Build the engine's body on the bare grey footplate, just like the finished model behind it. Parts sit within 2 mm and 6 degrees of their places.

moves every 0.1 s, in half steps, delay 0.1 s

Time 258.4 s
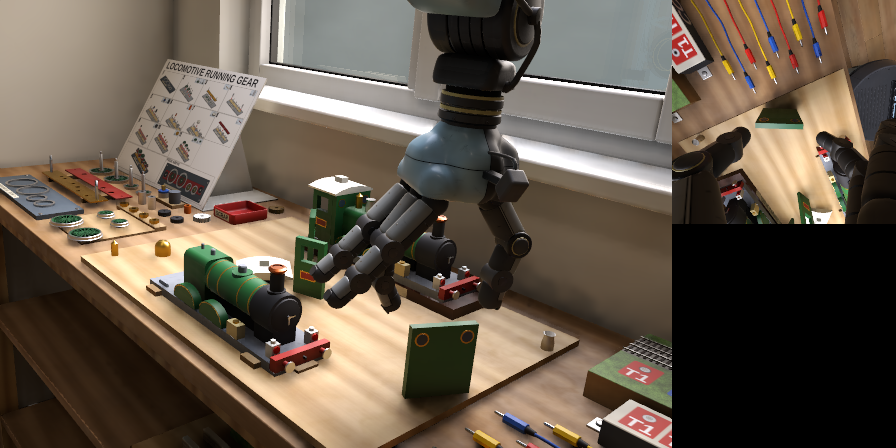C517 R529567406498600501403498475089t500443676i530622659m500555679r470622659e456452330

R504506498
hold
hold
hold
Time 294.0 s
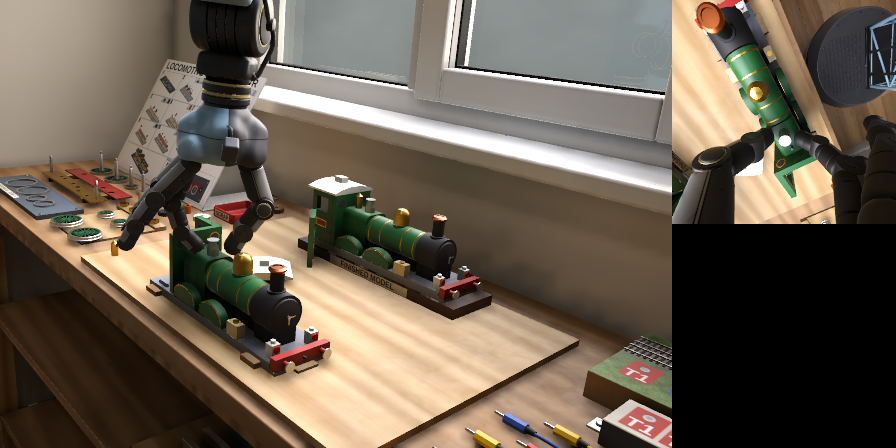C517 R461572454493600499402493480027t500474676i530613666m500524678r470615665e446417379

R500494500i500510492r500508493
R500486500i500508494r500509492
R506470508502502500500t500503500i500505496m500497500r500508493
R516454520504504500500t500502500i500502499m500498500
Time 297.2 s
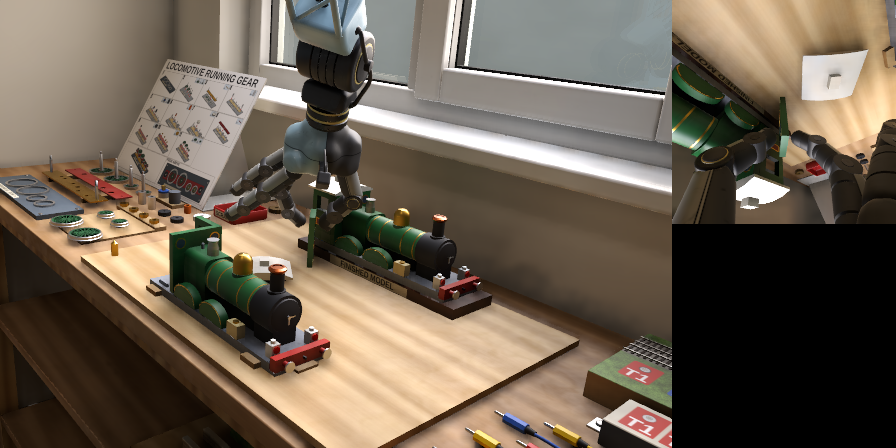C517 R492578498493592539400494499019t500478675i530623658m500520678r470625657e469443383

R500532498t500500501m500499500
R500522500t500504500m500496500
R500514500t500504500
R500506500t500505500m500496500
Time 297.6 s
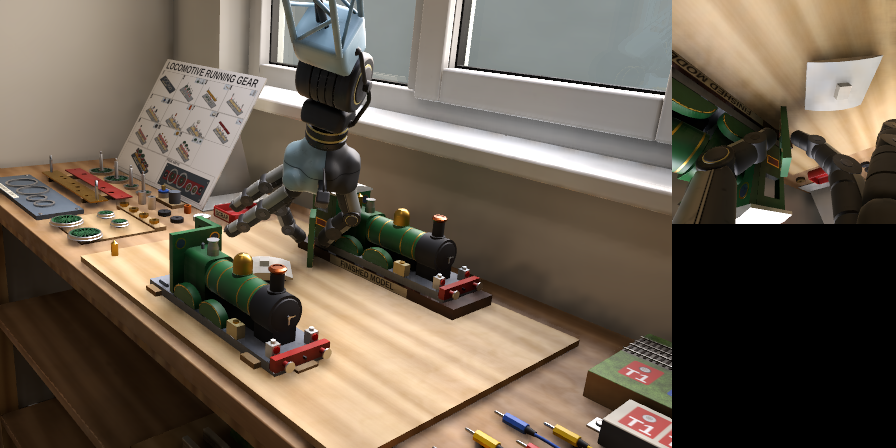C517 R492583498493592539400493499016t500479676i530623658m500518678r470625657e470446385

Rt500504500m500496500
Rt500504500m500496500
Rt500504500m500496500
R500494500500502500500t500504500m500495500
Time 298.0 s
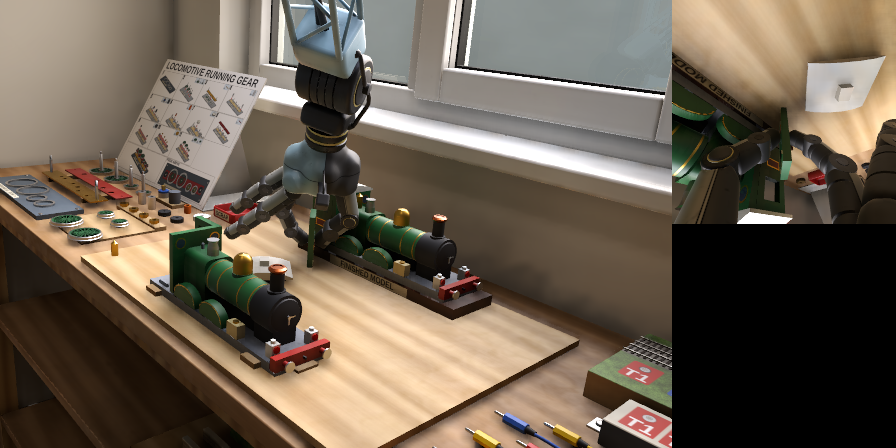C517 R492583498494592539400494499007t500484676i530623658m500514678r470625657e471446385

R496484498498504500500t500503498i500500499m500493497r500498502e492486498
R488460494492514498500t500508496i500497503m500486493r500493506e472454510
R478440488484526498500t500512494i500493506m500480490r500493506
R470430486480536500500i500492506m500482491r500492506
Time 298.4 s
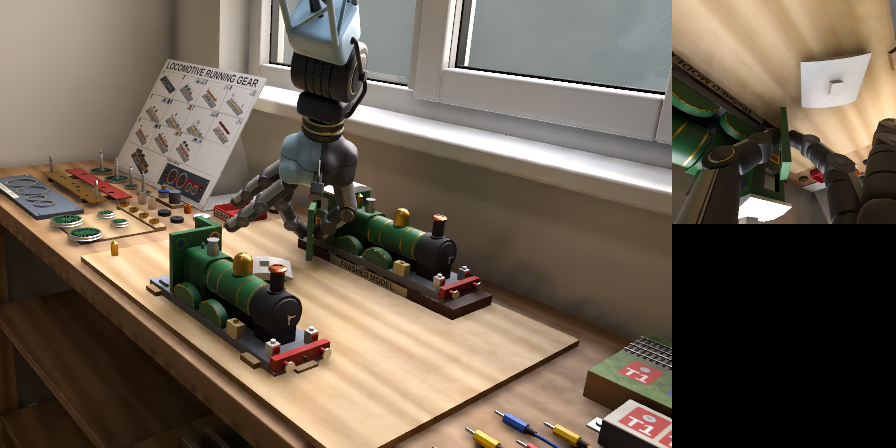C517 R491578497496593536400494505004t500485675i530620661m500512677r470621660e468442385

R466436484478542500500t500513495i500491507m500482492r500492506
R466442480478546502500t500512495i500493505r500492506
R458436478478554504500i500493505r500492505
R450430472478564506500i500496503r500492505
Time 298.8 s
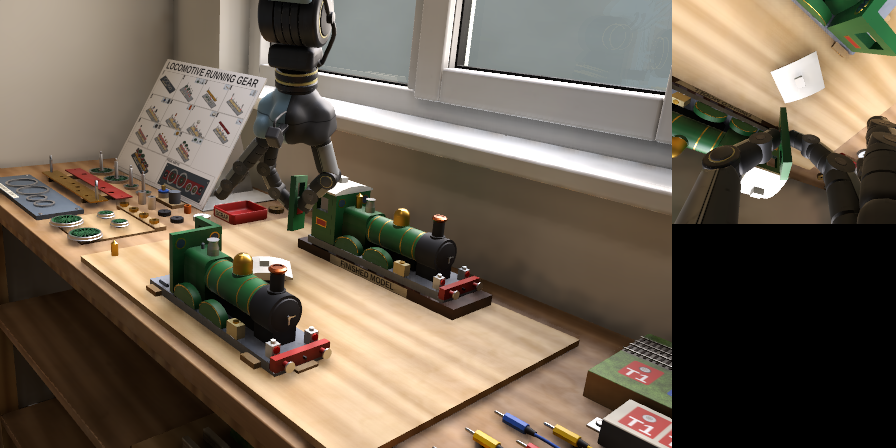C517 R483564492505598520408496540003t500485675i530610669m500512677r470611668e448418399

R442428467480572508500i500497502r500492505
R438438463482578510500i500499500r500492505
R438458461488582510500r500492505
R436480459492584508500
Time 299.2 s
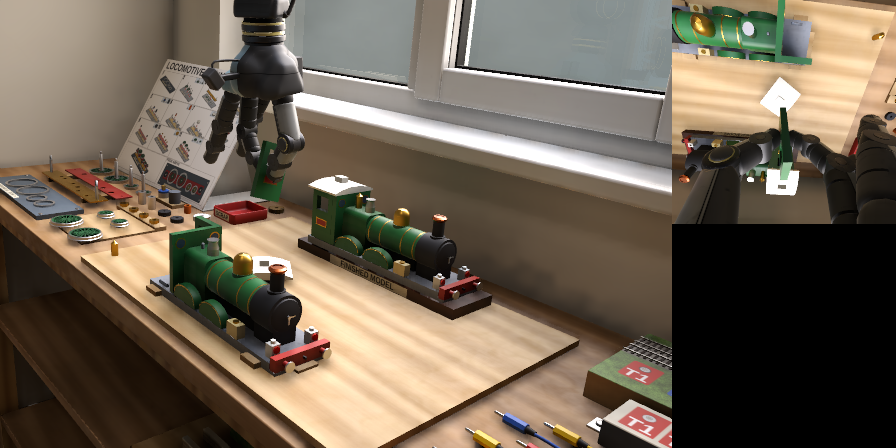C517 R473553486506600507436498577003t500485675i530605672m500512677r470602673e432406405

R434494459496582504500
R436498459498582500500
R438500459500580494500
R442500464502574490500
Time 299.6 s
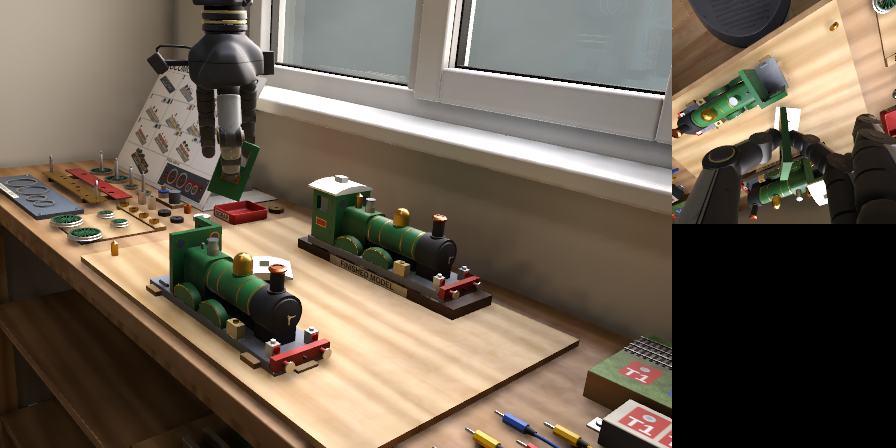C517 R459551477507600501495499600003t500485675i530602674m500512677r470598676e413396410

R446502468502568488500
R454508472500560486500
R458514476496552486500
R462518478494546486500
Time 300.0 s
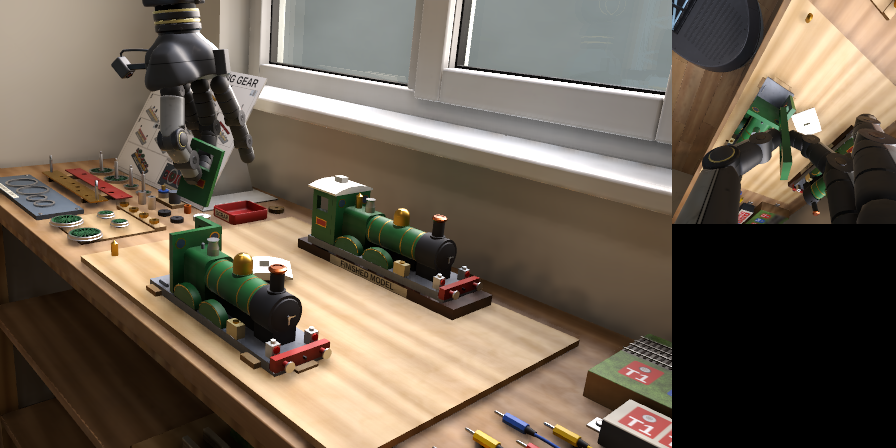C517 R449553471516599497537497593003t500485675i530602674m500512677r470598676e400392414

R466524480494544484500
R468532482494538484500
R470540486492534484500
R474544486492532484500
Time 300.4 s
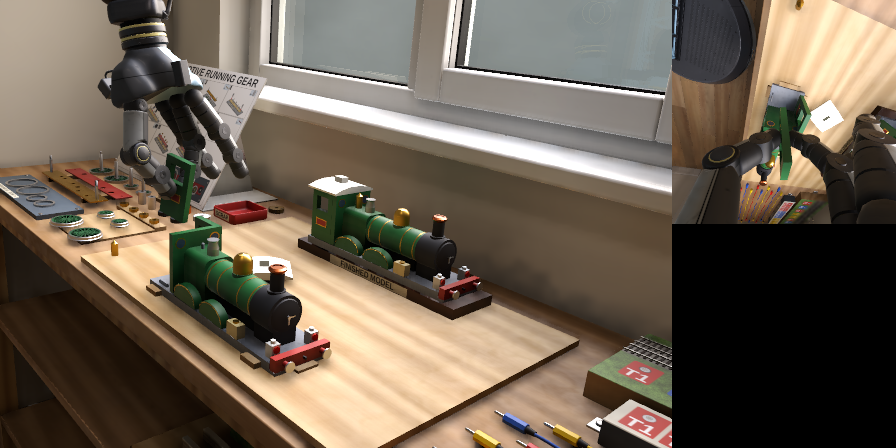C517 R443559467524596487560496580003t500485675i530602674m500512677r470598676e396393423

R478558488492530486500
R482574490492524488500
R488576494494514492500
R494564498
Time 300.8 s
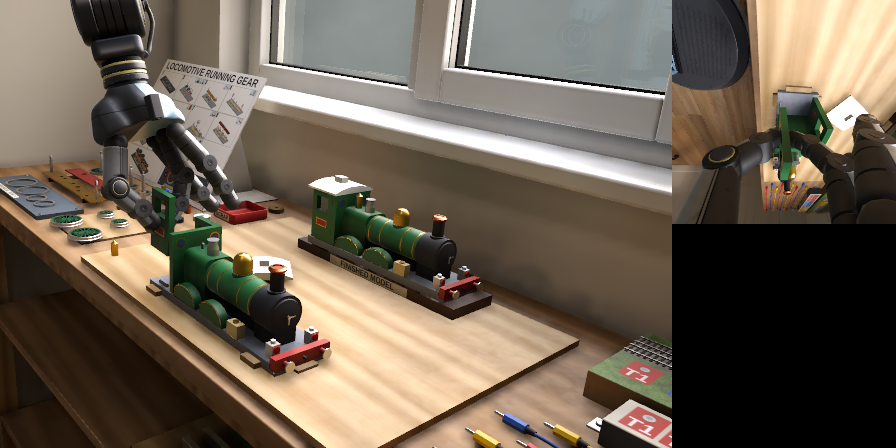C517 R439571464528593478572494569003t500485675i530602674m500512677r470598676e399398436

R498542498500502498500e520526540
R500524500
hold
hold
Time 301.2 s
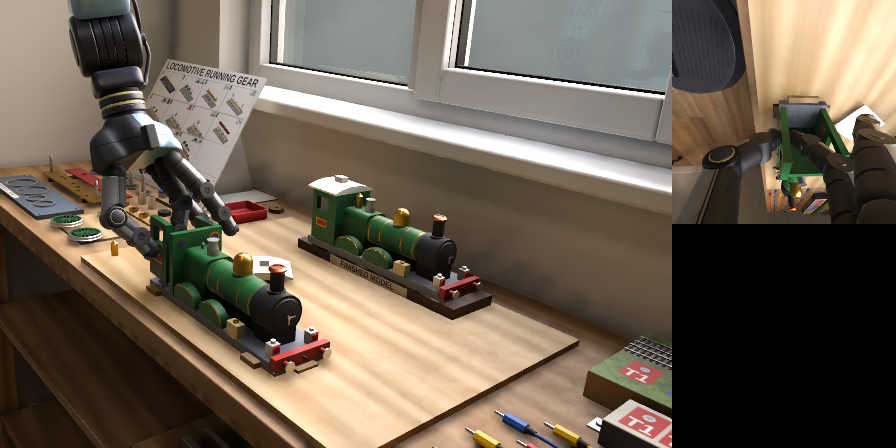C517 R439579464529593477573494568003t500485675i530602674m500512677r470598676e402404446

hold
hold
R502502496
R504502494500498498500
R506504494500498496500
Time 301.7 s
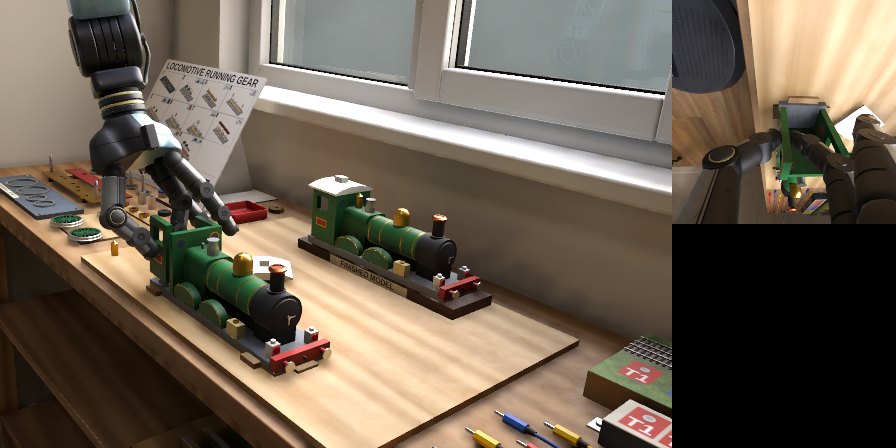C517 R439579464529593477573494568003t500485675i530602674m500512677r470598676e402404446

R504506496500498496500
R504508496498498498500
R502506498
R500504500
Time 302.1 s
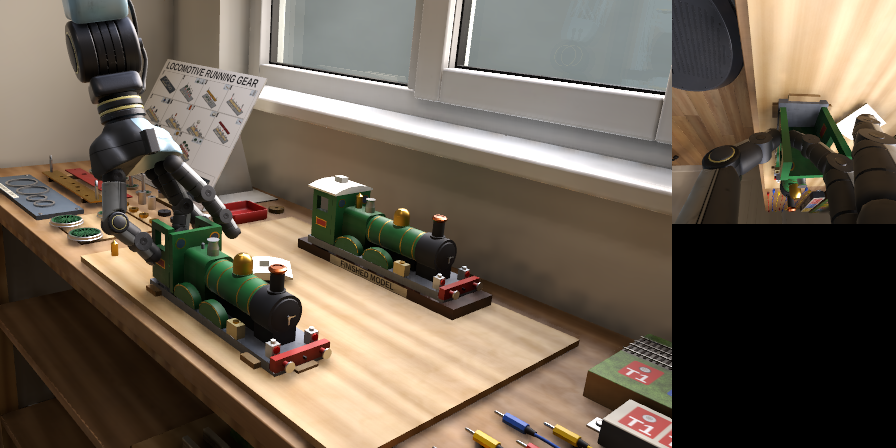C517 R440580463531592477572493569003t500485675i530602674m500512677r470598676e402405448

R500504500
hold
hold
hold
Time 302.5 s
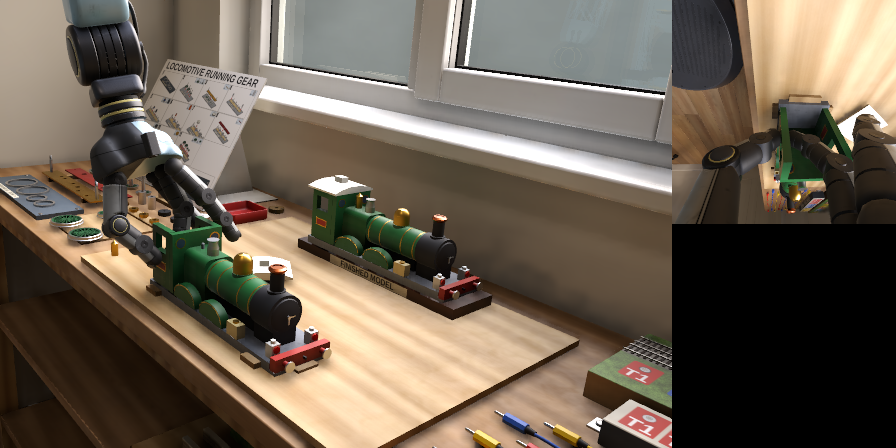C517 R440581463531592477572493569003t500485675i530602674m500512677r470598676e402406449

R500502500t500509497i500505497m500486494r500501499
R500504500t500503499i500502499m500495498r500500499
Rt500499500i500501500m500501500r500500501
Ri500499500r500500501
Rt500499500r500499501
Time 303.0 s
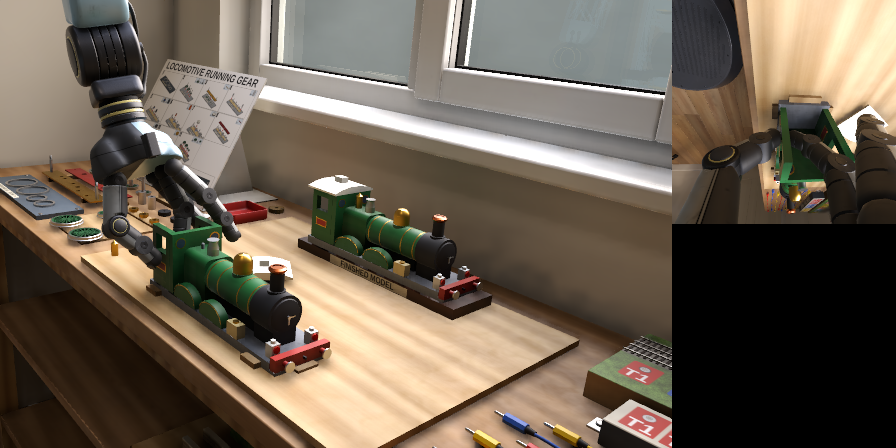C517 R440581463532592477572493569005t500485675i530603674m500513678r470599675e402406449

Rt500499500m500500499
Rt500496500i500505497m500504500r500499500
Rt500493500i500511493m500507500r500517489
Rt500492500i500515490m500509501r500525483
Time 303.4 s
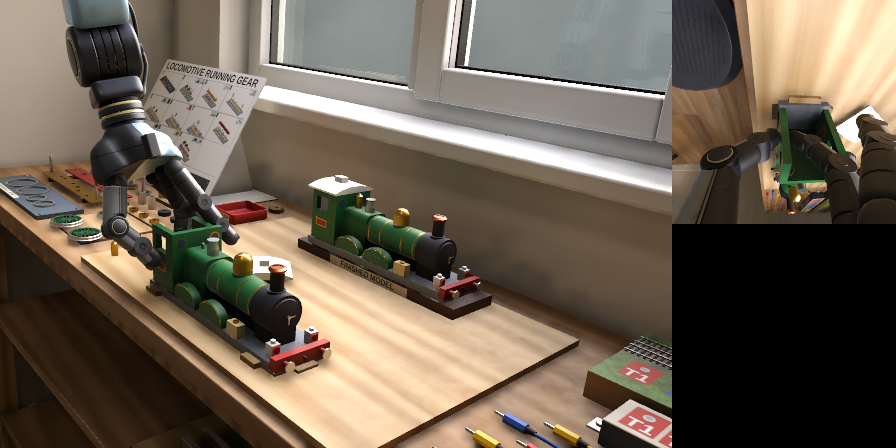C517 R440581463532592477572493569008t500482675i530602673m500513677r470594678e402406450

Rt500496500i500515490m500509501r500530478
Rt500499500i500512490m500504500r500519486
Ri500508493m500499500r500510492
R500498500i500505496m500498500r500503497
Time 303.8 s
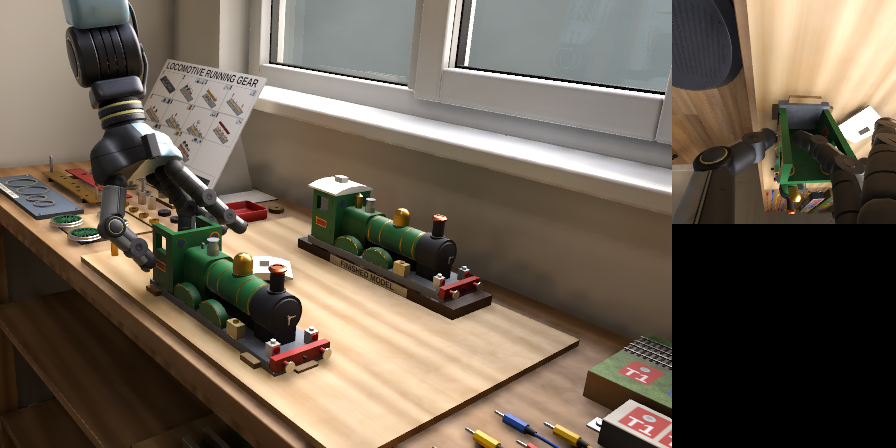C517 R440581463532592477572493569023t500476675i530619662m500523678r470616664e402406450

R500494500r500503497
R500482500r500504496
R498470498i500502498r500506495
R498454498
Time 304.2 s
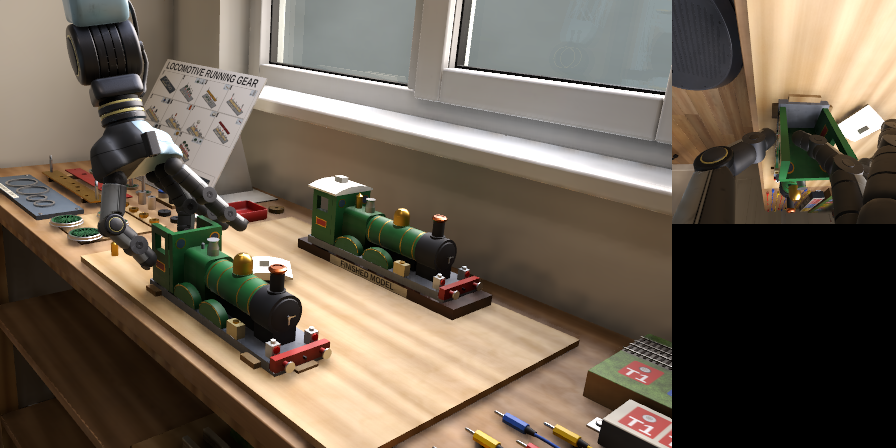C517 R440579463532592477572493569021t500477676i530624658m500521678r470615665e401404447

R500442500t500499500i500501499m500501500
R506436502502496502500t500495500m500505500r500505495
R512440504502492504500t500492500m500508500r500505496
R522454510504482506500t500489500m500511500
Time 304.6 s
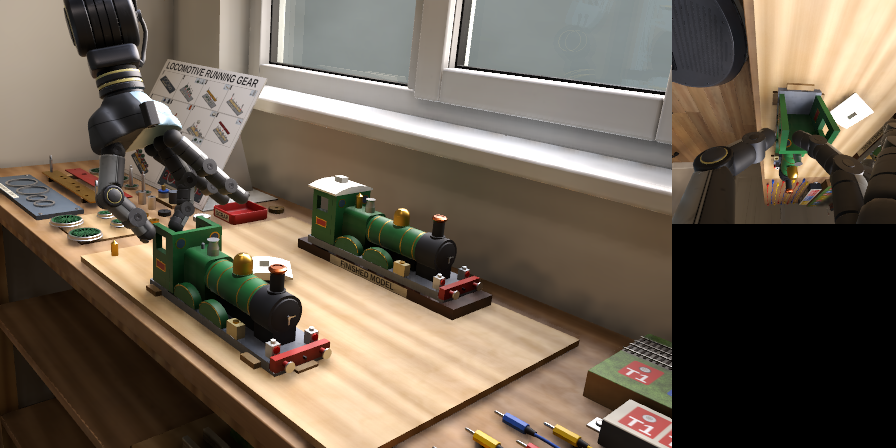C517 R440569463532592478571492570023t500476676i530624657m500522678r470617664e397398438

R534470520506474510500t500488500m500512500
R544484524506466512500t500488500m500512500r500505496
R552492526506462514500t500488500m500512500
R552498528508460516500t500488500m500512500r500503497
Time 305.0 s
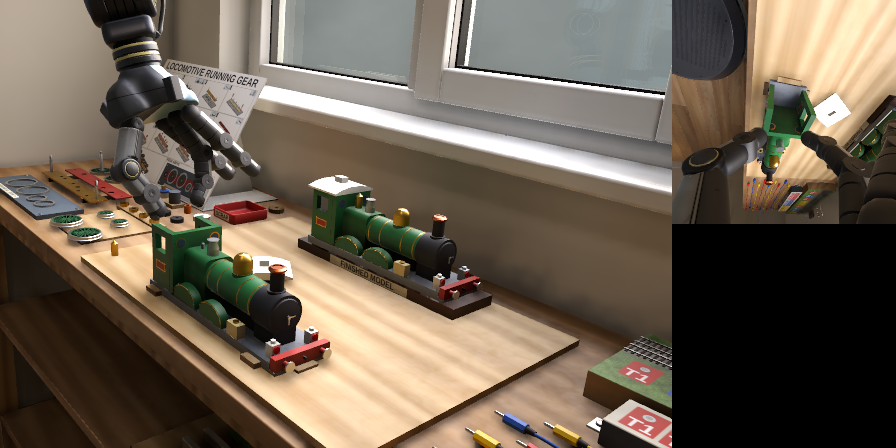C517 R448562467529595488556494583052t500462676i530624657m500537678r470622660e399395426

R550502526506462516500t500487500m500512500r500503497
R550506526504462516500t500489500m500510500
R548508528504462516500t500493500m500506500r500504496
R552516530504460518500e576528477
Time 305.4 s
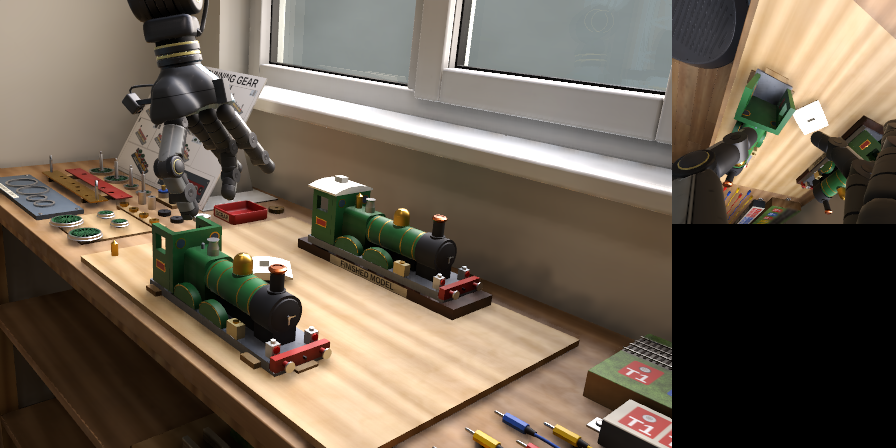C517 R456562473521598496536496593075t500450676i530624657m500549678r470622660e408397422

R556524530502458518500e592540477
R556534533500456518500e606552477
R554546530500458518500e610564481
R548556526500462516500
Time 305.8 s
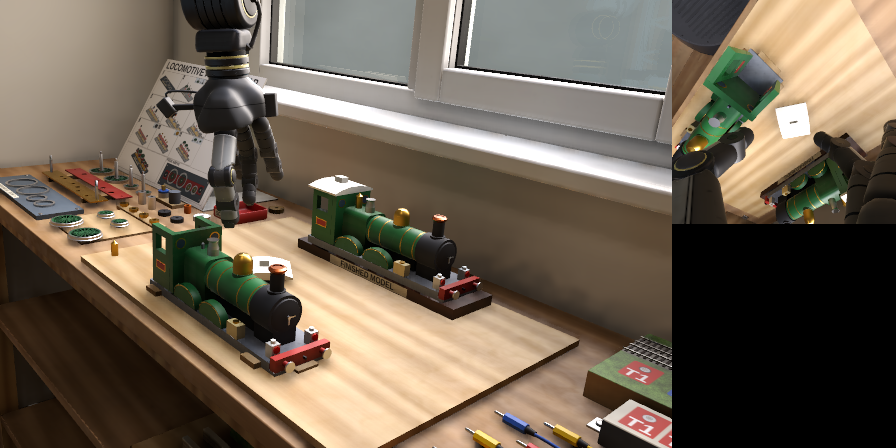C517 R468568480508600502504498600081t500447676i530624657m500551678r470622659e431408417

R534560520498472512500
R522554512500482506500
R510542506500492502500
R504530502
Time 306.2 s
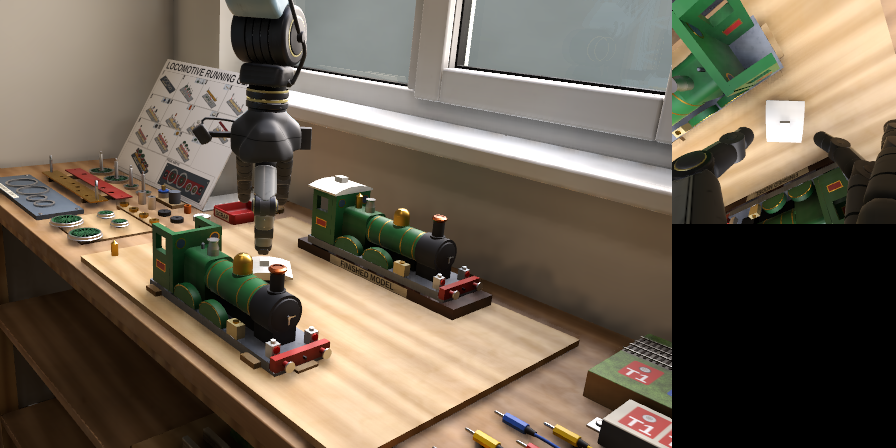C517 R474579483500600502486498599081t500447676i530624657m500551678r470622659e444418418

R502518502
R500508500
hold
hold
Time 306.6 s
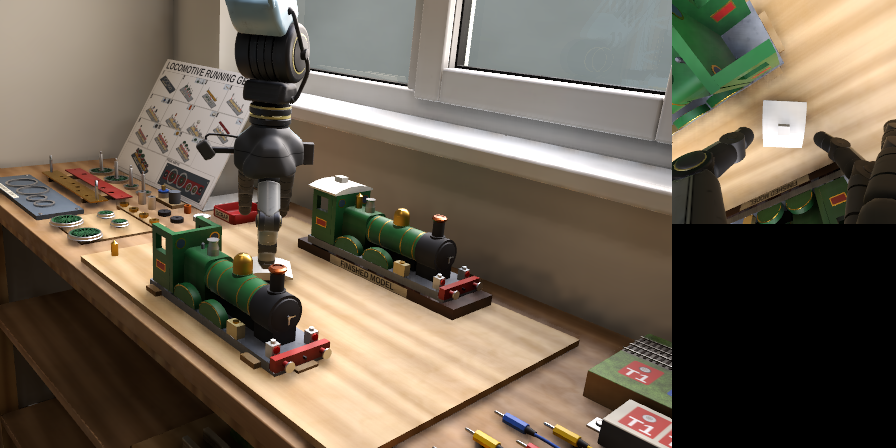C517 R475583484500600501486499599081t500447676i530624657m500551678r470622659e445420420

R500500500
hold
hold
hold
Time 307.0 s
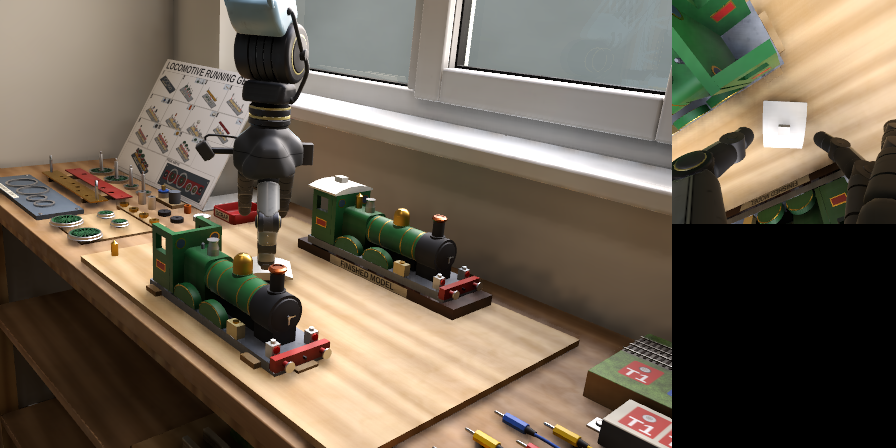C517 R475583484500600502486498599081t500447676i530624657m500551678r470622659e445420420

hold
R500508500
R500516500
R500524500
R500524500
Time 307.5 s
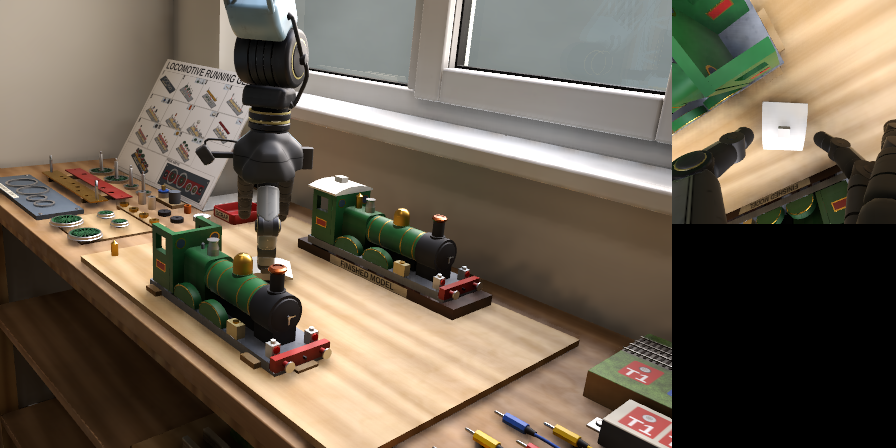C517 R475585484500600501486499599081t500447676i530624657m500551678r470622659e446421421

R500524500
R500520502t500502500m500498500r500503497
R500516502t500506500m500495500
R500512500t500509500m500491500
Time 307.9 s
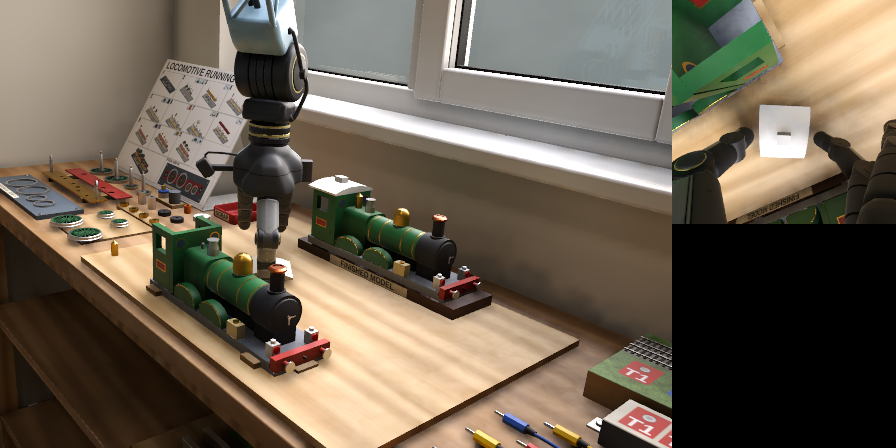C517 R475590484500600501486499599078t500448676i530624657m500550678r470622660e448424423

Rt500505500m500495500r500503497
R500502498502500500500t500505500m500495500
R500498500t500502500
Rt500509499i500496503m500487498r500501499
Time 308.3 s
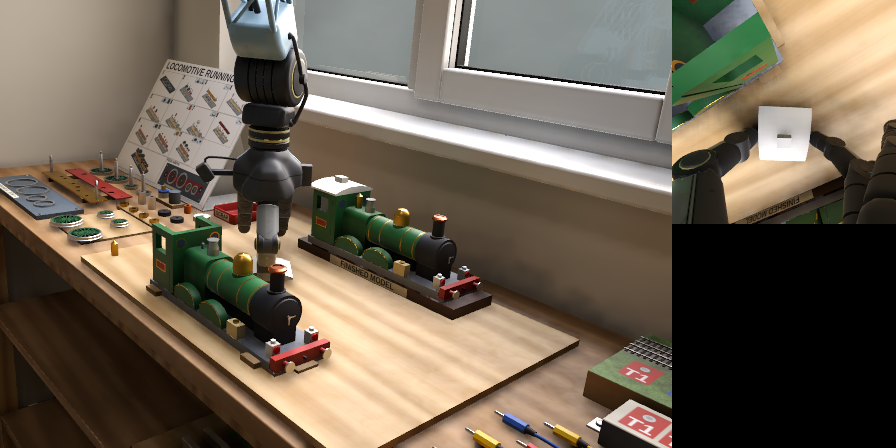C517 R475591484500600502486498599066t500454676i530624657m500544678r470621661e449424423

Rt500515497i500493506m500477495r500498502
Rt500518496i500493506m500473493r500494505
R500492500t500515497i500492506m500478495r500493506
R500482500t500514498i500492506m500479496r500492506
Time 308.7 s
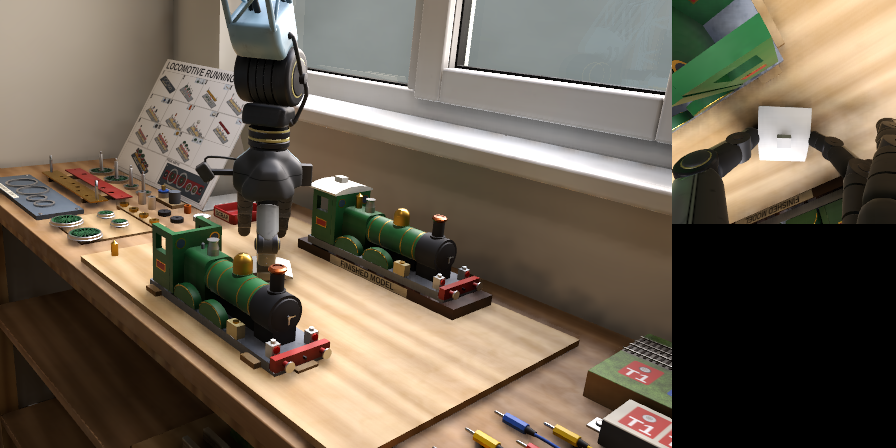C517 R475590484500600502486498599062t500456675i530617664m500541678r470615665e449424423

R498456500t500512499i500492506m500482497r500494504
R498434498t500511498i500492505m500484497r500495504
R494414496500496500500t500510499i500492505m500485498r500496503
R486410490500492500500t500509499i500492505m500486498r500495503
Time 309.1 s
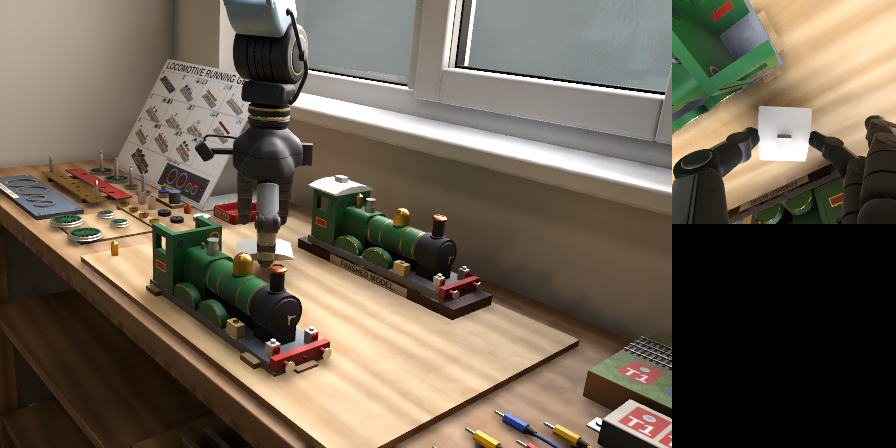C517 R474581484500600502486498599062t500456676i530608670m500542678r470609669e445420420

R466414480500478502500i500492504r500498501
R444428466500464502500t500508499m500487498e451450440
R422452449500450500500i500496502r500498501e453454440
R409476439500442500500i500495502r500496502
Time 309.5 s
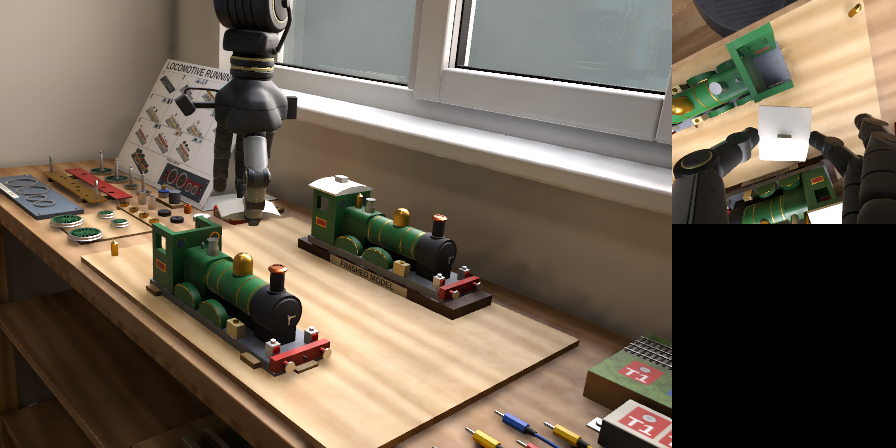C517 R464564477500600503464497593063t500456676i530599674m500542678r470606671e433406406

R410496443500444502500
R428506453498454502500r500497502
R454512470498470502500r500496502
R474514486500484502500
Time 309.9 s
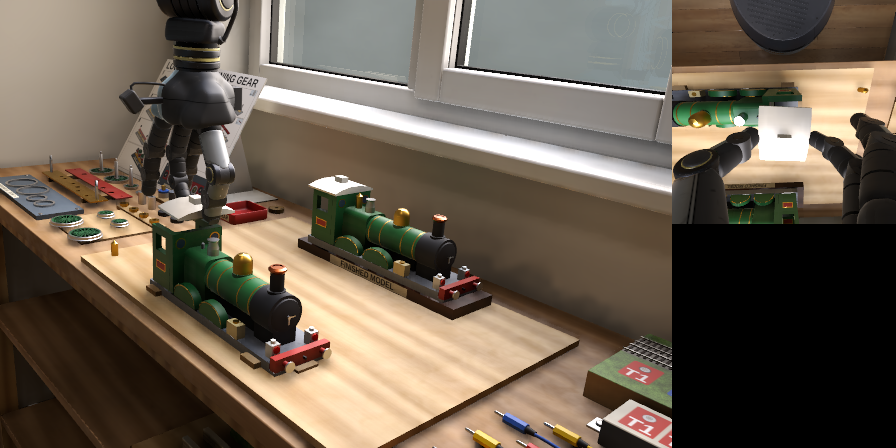C517 R450564468500600502436498577063t500456676i530595676m500542678r470601674e426402400

R492510494500494502500r500499500
R498504498r500499500
Rr500498501
hold
Rr500497501
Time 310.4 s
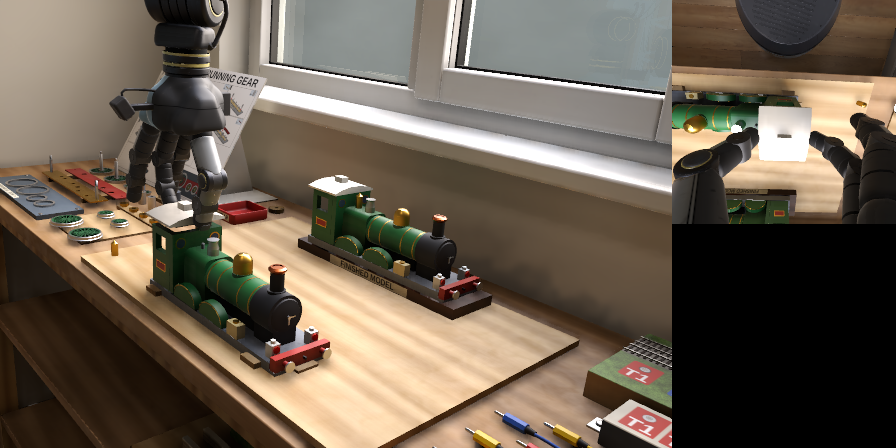C517 R448565467499600502434497575063t500456676i530595676m500542678r470598675e427402400

R500502500
R500506500
R500510500
R500510500
R500508502
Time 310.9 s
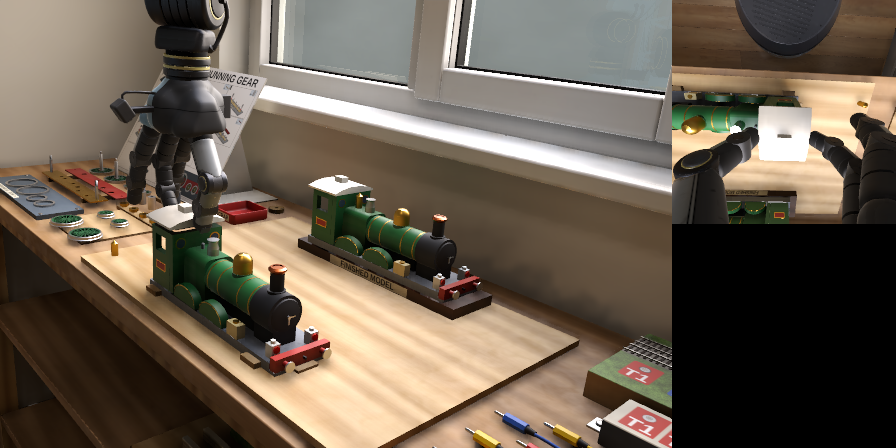C517 R448566467499600502434497575063t500456676i530595676m500542678r470595676e428403401

R500506502
hold
hold
R500500498
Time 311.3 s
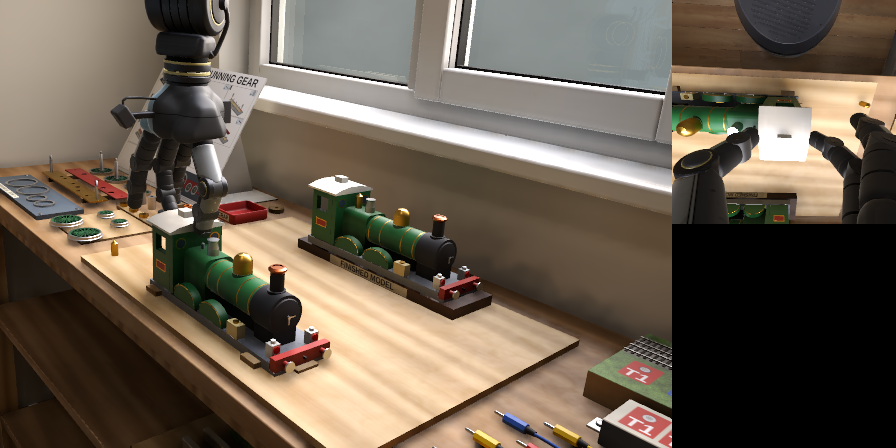C517 R448568468498600502434497575063t500456676i530595676m500542678r470595676e429403402

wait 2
R500502500t500506499m500491498r500499500
Rt500502500m500497500r500499500
R500502500t500499500m500501500r500501500
Rr500501500
Rt500499500m500501500
R500502500t500499500
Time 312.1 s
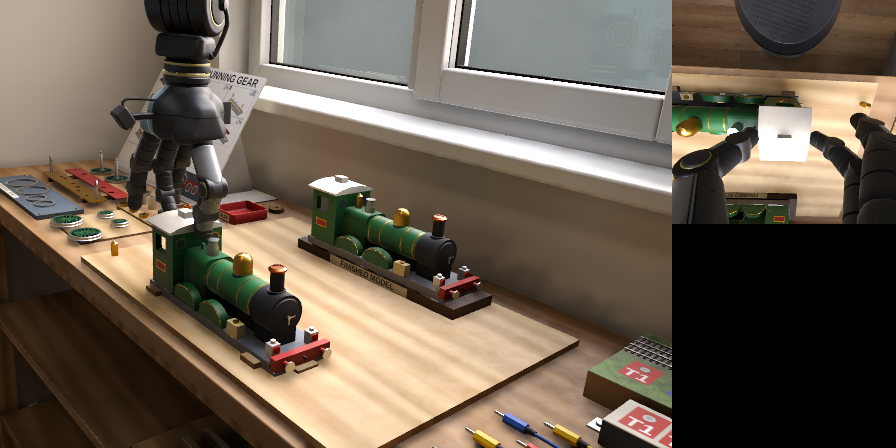C517 R448568467499600502434497575066t500455676i530595676m500544678r470596676e429404402

Rt500497500m500503500
Rt500493500i500510495m500506500r500509495
Rt500494500i500519489m500505500r500517491
Rt500496500i500520488m500503500r500519488
Rt500499500i500519487r500516489
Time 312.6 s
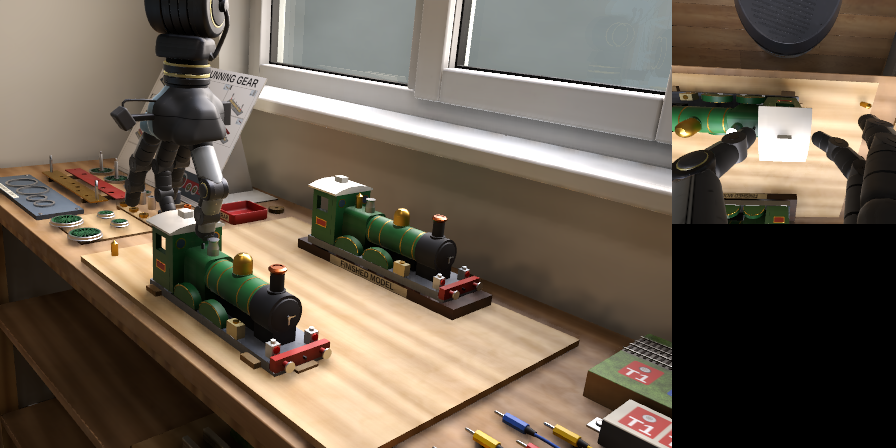C517 R448568467499600502434497575077t500449676i530610668m500549678r470610668e430404402

R500498500i500513491r500513490
R500496500i500508493r500510492
R498488502498502500500i500504497
R494478504498506502500i500502498
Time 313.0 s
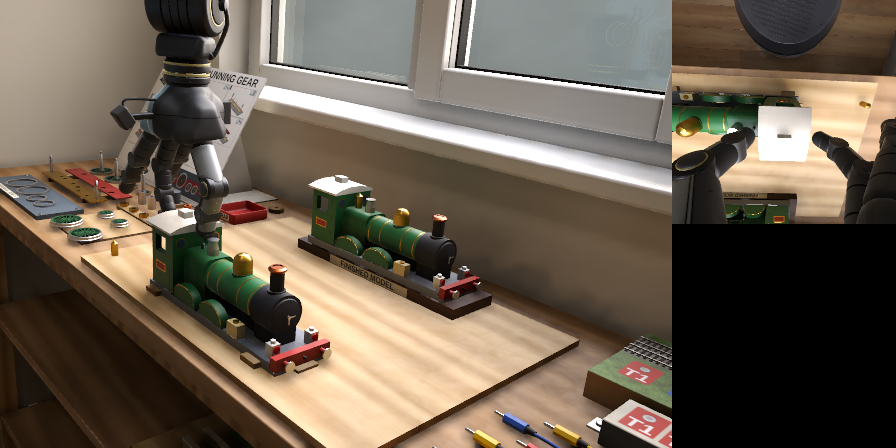C517 R448567467499600502434498575077t500449676i530623658m500549678r470623658e429403402

R486468512498512504500t500503500m500497500
R478464518498518504500t500504500i500499501m500493500r500500501
R468468528498526506500t500501500i500502498m500499500r500501499
R456476538498534508500t500503500m500497500
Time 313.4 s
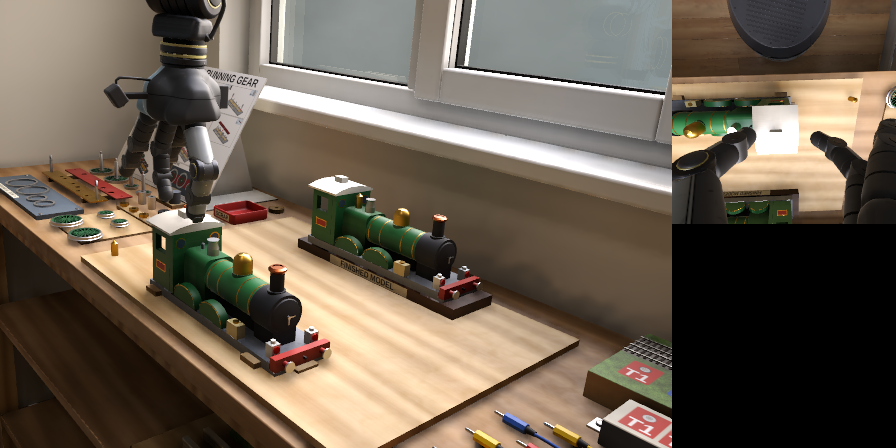C517 R445561470497600501441497581071t500451676i530622660m500545678r470625657e425401401

R448492544498542512500t500505500m500496500
R442506549498548514500m500495500r500502498
R438522551498552516500t500507500m500495500
R436532551500552516500m500495500
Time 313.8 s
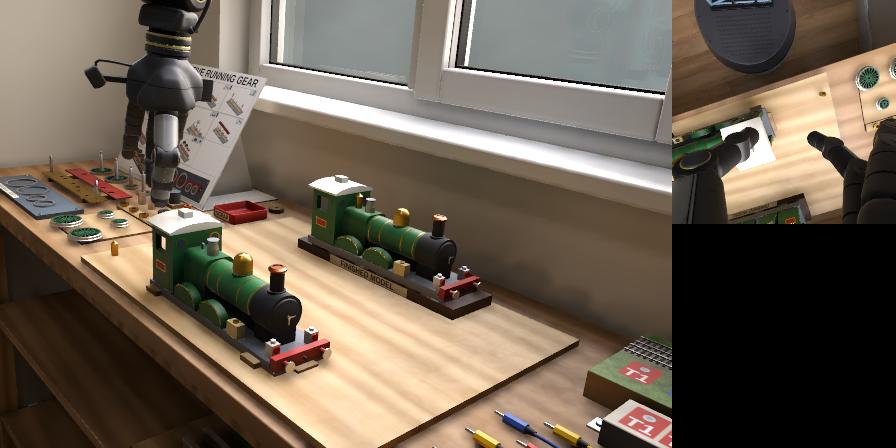C517 R433561480488599502473495596062t500455676i530622660m500541678r470621660e424401409

R438542549502550514500t500507500m500495500
R442548548502548514500m500495500
R450554542504542512500t500507500m500493500
R458556534504534510500
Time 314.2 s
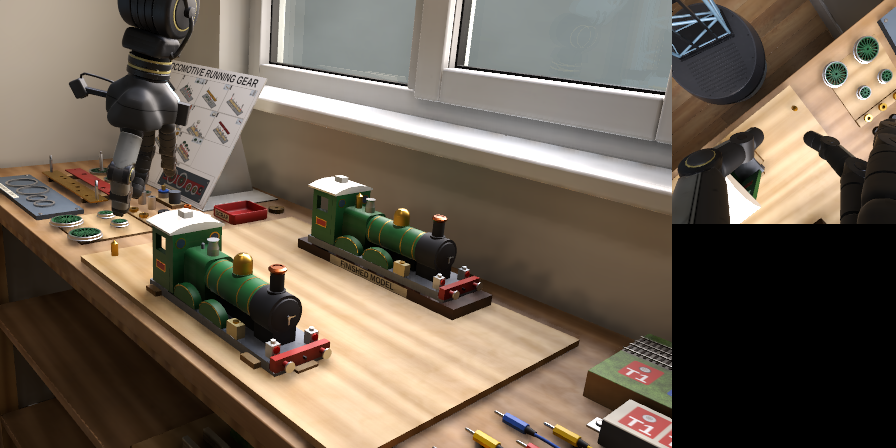C517 R422569489480598506504494600052t500461676i530622660m500536678r470621660e427405417

R468550524504526506500t500507500m500493500
R478544518502518504500m500495500
R488536510502510502500t500505500m500495500
R494526506t500505500m500495500
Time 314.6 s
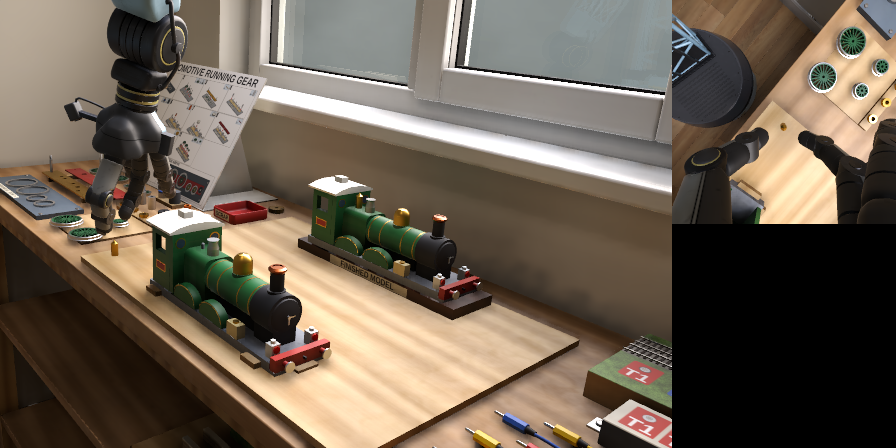C517 R416579494477597511521493598038t500468676i530622660m500529678r470621660e432411427

R498516500502502500500t500505500m500495500
R500508500t500505500m500496500
Rt500504499i500502498m500493498r500503497
Rt500509498i500499501m500487496r500499501
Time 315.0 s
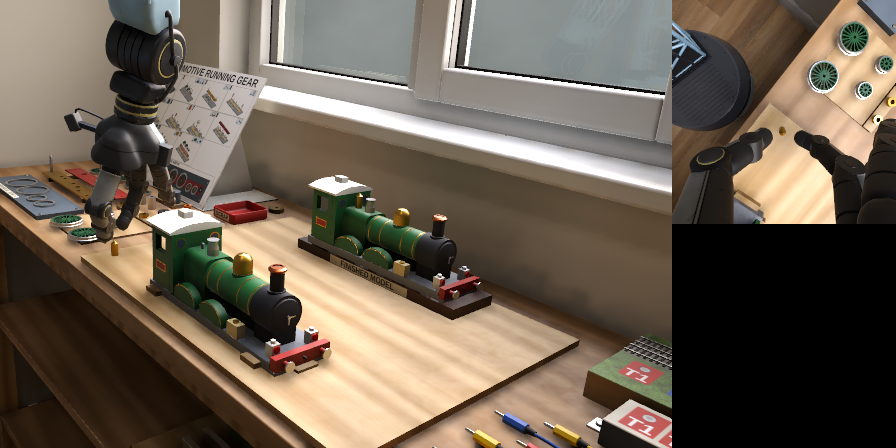C517 R415582494477597513522493597027t500473676i530622660m500524678r470621660e434413430

R500500500t500501500i500503497m500499500r500504497
Ri500505496m500504502
Rm500507502
R500500500
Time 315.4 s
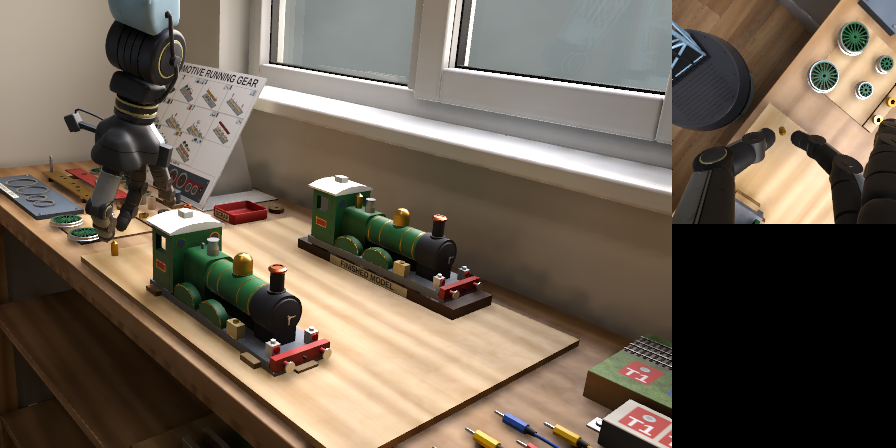C517 R415582494477597513522492597023t500476675i530624658m500522678r470622659e434413430

R500506500i500501499r500503497
R500514500
R500522500
R500524500r500503497
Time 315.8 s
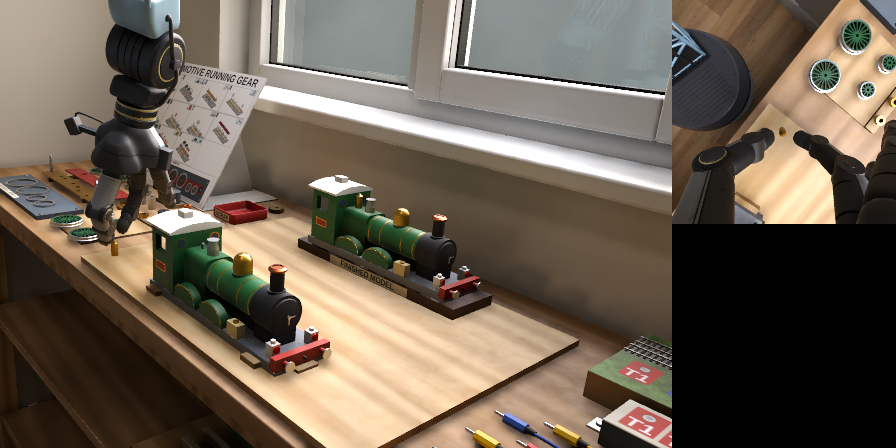C517 R415584494477597513522493597024t500475676i530625657m500523678r470622659e434414431

R500524500
R500520500t500501500m500499500r500503497
R500516500t500505500m500495500
R500510500t500508500m500492500
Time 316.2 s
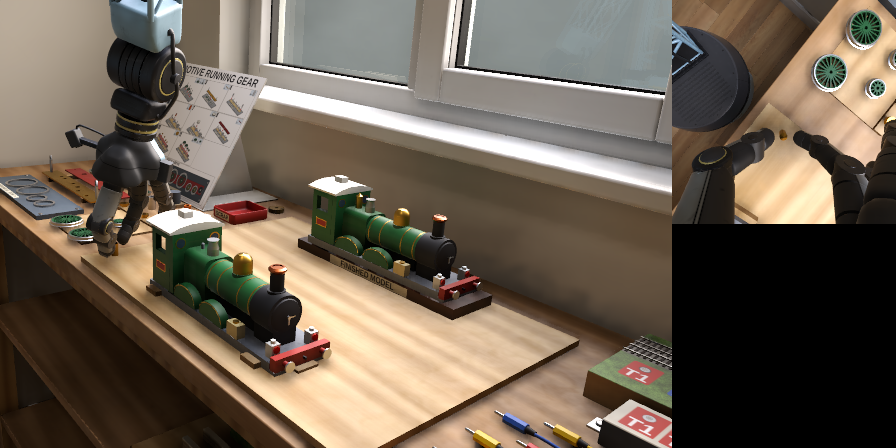C517 R415589494477597513522493597022t500476676i530625657m500522678r470622660e437418435

Rt500501500m500499500r500503497
Rt500504499i500498502m500494498r500502498
Rt500508497i500494505m500487495r500499501
Rt500514495i500493506m500480492r500495504
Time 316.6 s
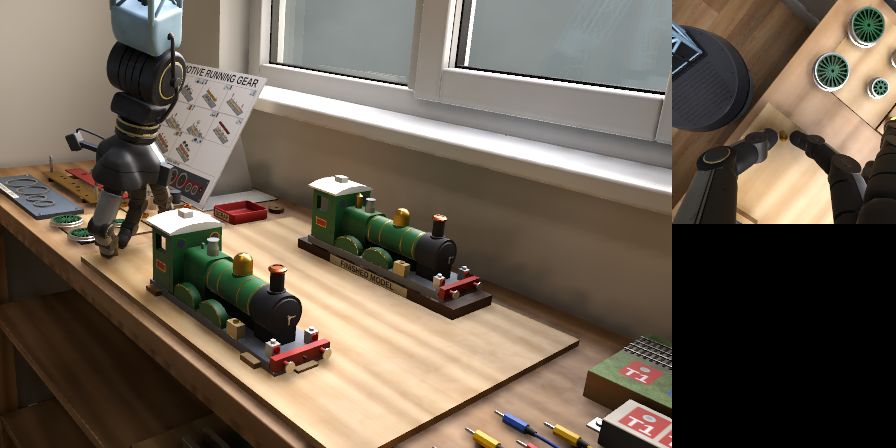C517 R415590494477597513522492597013t500480675i530624658m500516677r470621661e437418435

Rt500498501i500502498m500504502r500504496
Rt500502500i500502498m500499500r500504496
R500492498t500506498i500497502m500490497r500499500
R504480496t500511495i500492506m500482492r500492506
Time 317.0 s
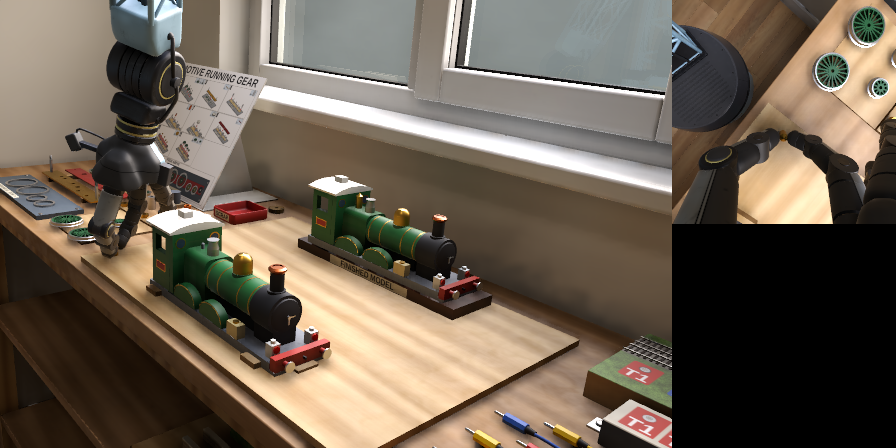C517 R415590494477597513522492597008t500482675i530622659m500514677r470622659e437418435

R514454486500506500500t500510496i500492506m500484493
R530432474500512500500t500512496i500492506m500484493r500492506
R552414452500522500500t500511496i500492505r500492505e455436408
R573410435500530500500i500492505r500492505e433428407
